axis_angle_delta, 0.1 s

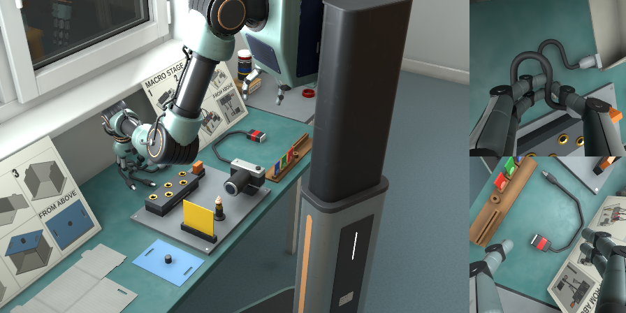R 476 -149 905, -13 30 -94, 45 87 22, 96, tips 0 -59 145, 12 55 146, -12 55 146. L 467 320 803, 28 -24 -93, 7 -96 27, 3, tips 0 12 144, 12 -9 145, -12 -7 146. Base. Camera -880 777 1744, 72 -43 -55, -52 -86 0

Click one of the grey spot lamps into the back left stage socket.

right position: -0.5 2.0 -0.4; rotation: 0.43 0.59 -0.69 14.6; gripper: 8.0; thumb: 0.0 0.6 0.0; index: 0.0 -1.3 0.0; middle: 0.0 -1.3 0.0
left position: -0.8 -4.3 2.1; rotation: -0.49 -0.57 -0.66 12.8; gripper: 0.0; thumb: 0.0 -2.3 -1.3; index: 0.0 1.7 -0.8; middle: 0.0 1.7 -0.9
base: 0.0 0.0 0.0
